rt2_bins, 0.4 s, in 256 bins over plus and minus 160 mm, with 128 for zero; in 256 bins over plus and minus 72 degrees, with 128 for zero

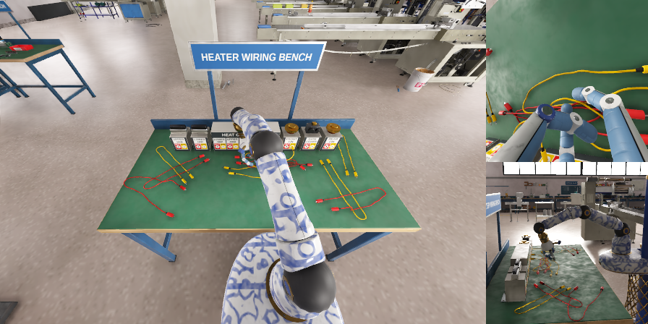R 570 90 79, -35 -32 -88, 65 59 -47, 26, tips 0 28 103, 15 8 147, -15 8 146. Base. Head 0 49. Camera 18 151 711, 66 0 -75, 0 -100 0

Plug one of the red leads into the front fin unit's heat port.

0 121 140 124 128 127 64 209 128 128 128 128 128 128 128 128 128 128 128 128 128 128
